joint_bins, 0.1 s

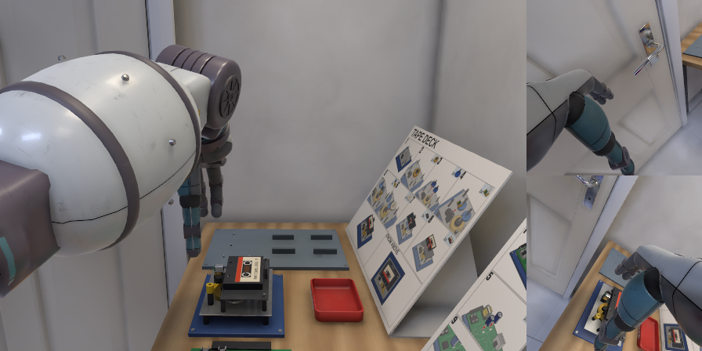R joints -30 43 46 124 73 -68 -22, 359 -555 968, 3 2 -100, 95 30 3, 119, tips 21 -14 152, 30 130 154, 6 130 155. L joints 15 -13 -39 140 -33 -115 14, 412 -63 1054, 0 0 -100, -100 0 0, 119, tips 21 13 152, 30 -130 154, 6 -130 154. Torso joints 553. Camera -201 -844 1215, 92 30 -26, 31 -95 -1

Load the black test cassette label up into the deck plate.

done
